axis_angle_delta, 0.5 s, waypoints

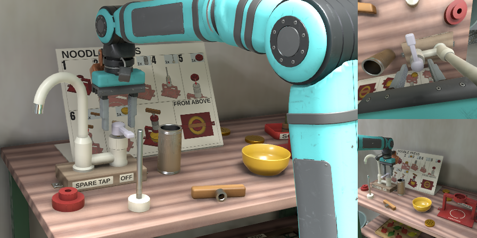R 732 -97 131, 0 0 -100, 28 96 0, 52. Camera -227 665 515, 68 -68 -29, -70 -72 4

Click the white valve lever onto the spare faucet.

position: -3.1 0.9 6.5; rotation: -0.98 -0.14 -0.12 0.1
